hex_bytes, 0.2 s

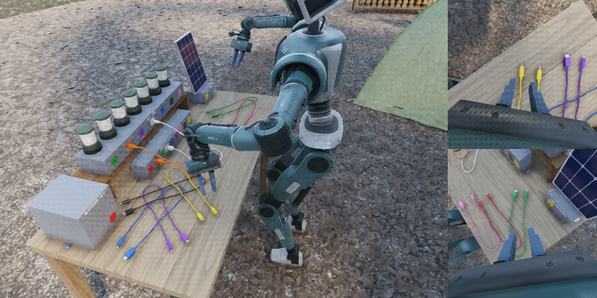R 38 586 1525, -32 88 -35, -74 0 67, 26. L -86 725 720, 15 93 -34, -91 0 -40, 29. Base. Camera 813, -3 61 79, 100 5 0

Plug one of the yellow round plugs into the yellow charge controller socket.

800800800800800800C4584B7E692186B8006F6BD9800800800
